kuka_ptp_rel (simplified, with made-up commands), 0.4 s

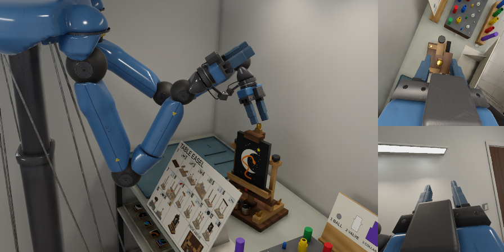R joints 8 10 144 -1 -28 1, 531 -279 700, 80 -12 58, -14 -99 0, 50. L joints -21 49 75 18 -100 -32, 679 -93 398, 25 -43 -87, -87 -50 0, 50. Torso joints 767. Base. Camera 107 -1341 943, 22 89 -40, 97 -22 3

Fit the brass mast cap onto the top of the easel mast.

R: PTP_REL {A1 -0.01, A2 -0.01, A3 0.08, A4 -0.01, A5 -0.05, A6 0.00}
L: PTP_REL {A1 0.80, A2 -9.72, A3 22.59, A4 1.33, A5 -7.56, A6 1.75}
